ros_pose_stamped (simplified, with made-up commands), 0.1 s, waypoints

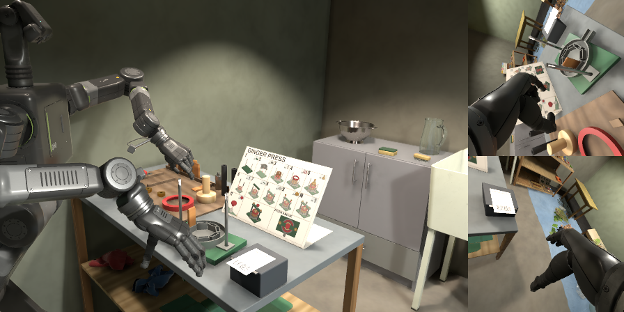R 401 -404 990, 0 0 -100, 99 -17 0, 96, tips 15 -12 123, 21 106 124, 4 106 125, -13 107 122, -28 104 102. L 429 170 989, 35 31 -88, -65 76 1, 37, tips 16 -13 113, 15 -86 122, 6 -44 74, -10 -41 66, -21 -39 60. Base. Camera 435 -1117 1434, 13 95 -28, 99 -13 1
right_pose: {position: {x: 0.4012, y: -0.4038, z: 0.9897}, orientation: {x: -0.765, y: -0.644, z: 0.000, w: 0.002}}
right_gripper: {position: 0.0960}
right_thumb: {thumb_x: 0.0150, thumb_y: -0.0120, thumb_z: 0.1231}
right_index: {index_x: 0.0211, index_y: 0.1056, index_z: 0.1242}
right_middle: {middle_x: 0.0040, middle_y: 0.1063, middle_z: 0.1253}
right_ring: {ring_x: -0.0125, ring_y: 0.1067, ring_z: 0.1216}
right_little: {little_x: -0.0281, little_y: 0.1044, little_z: 0.1022}
left_pose: {position: {x: 0.4287, y: 0.1703, z: 0.9892}, orientation: {x: -0.334, y: 0.912, z: 0.090, w: 0.223}}
left_gripper: {position: 0.0367}
left_thumb: {thumb_x: 0.0160, thumb_y: -0.0130, thumb_z: 0.1128}
left_index: {index_x: 0.0151, index_y: -0.0857, index_z: 0.1221}
left_middle: {middle_x: 0.0059, middle_y: -0.0436, middle_z: 0.0745}
left_ring: {ring_x: -0.0100, ring_y: -0.0408, ring_z: 0.0663}
left_little: {little_x: -0.0215, little_y: -0.0389, little_z: 0.0597}
base: {forward: 0.0000, left: 0.0000, turn_left: 0.000}

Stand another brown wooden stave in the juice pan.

right_pose: {position: {x: 0.4011, y: -0.4047, z: 0.9897}, orientation: {x: -0.765, y: -0.644, z: 0.000, w: 0.001}}
right_thumb: {thumb_x: 0.0149, thumb_y: -0.0120, thumb_z: 0.1231}
left_pose: {position: {x: 0.4099, y: 0.2585, z: 0.9706}, orientation: {x: -0.327, y: 0.909, z: 0.094, w: 0.239}}
left_gripper: {position: 0.0267}
left_thumb: {thumb_x: 0.0158, thumb_y: -0.0184, thumb_z: 0.1070}
left_index: {index_x: 0.0161, index_y: -0.0763, index_z: 0.1077}
left_middle: {middle_x: 0.0060, middle_y: -0.0436, middle_z: 0.0744}
left_ring: {ring_x: -0.0100, ring_y: -0.0408, ring_z: 0.0664}
left_little: {little_x: -0.0210, little_y: -0.0390, little_z: 0.0595}
base: {forward: -0.0002, left: -0.0003, turn_left: 0.000}
